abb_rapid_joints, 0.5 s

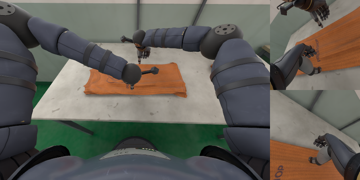R joints 102 8 -114 67 -108 68 -94, 689 -44 77, -1 0 -100, 94 -34 -1, 51, tips 15 14 125, 21 80 125, 4 80 125, -13 81 122, -28 83 109. L joints 111 15 -114 121 63 -85 125, 459 27 77, 4 1 -100, -97 -26 -4, 52, tips 15 -13 124, 21 -80 125, 4 -81 125, -13 -81 122, -28 -83 109. Torso joints 592. Base. Head 0 55. Camera 122 0 492, 57 0 -82, 0 -100 0
T_ROB_R: MoveAbsJ [101.6,8.1,-114.4,67.1,-107.9,67.7,-94.0], vmax, fine, tool0;
T_ROB_R: g_MoveTo 51.4;
T_ROB_R: Set_thumb [14.8,13.8,124.5];
T_ROB_R: Set_index [21.1,80.1,125.3];
T_ROB_R: Set_middle [3.9,80.2,124.9];
T_ROB_R: Set_ring [-12.7,80.9,121.6];
T_ROB_R: Set_little [-27.7,82.7,109.1];
T_ROB_L: MoveAbsJ [110.7,15.1,-114.2,121.3,63.3,-84.5,124.8], vmax, fine, tool0;
T_ROB_L: g_MoveTo 52.2;
T_ROB_L: Set_thumb [15.1,-13.2,124.4];
T_ROB_L: Set_index [21.3,-80.3,125.1];
T_ROB_L: Set_middle [3.7,-80.5,125.4];
T_ROB_L: Set_ring [-12.6,-80.6,121.5];
T_ROB_L: Set_little [-27.6,-83.0,109.3];
Set_torso [592.0];
Set_base [0.0,0.0,0.0];
Set_head [0.1,55.1];

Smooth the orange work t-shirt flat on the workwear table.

T_ROB_R: MoveAbsJ [99.5,7.9,-113.9,66.7,-109.0,60.7,-102.1], vmax, fine, tool0;
T_ROB_R: g_MoveTo 51.3;
T_ROB_R: Set_thumb [14.9,13.7,124.5];
T_ROB_R: Set_index [21.0,79.9,125.3];
T_ROB_R: Set_middle [3.9,80.3,124.9];
T_ROB_R: Set_ring [-12.7,81.1,121.6];
T_ROB_R: Set_little [-27.6,82.5,109.1];
T_ROB_L: MoveAbsJ [108.8,12.8,-115.0,122.8,58.1,-80.8,121.7], vmax, fine, tool0;
T_ROB_L: g_MoveTo 52.6;
T_ROB_L: Set_thumb [15.2,-12.9,124.4];
T_ROB_L: Set_index [21.3,-80.7,125.1];
T_ROB_L: Set_middle [3.8,-80.6,125.3];
T_ROB_L: Set_ring [-12.5,-80.4,121.6];
T_ROB_L: Set_little [-27.5,-83.3,109.3];
Set_head [0.0,55.0];
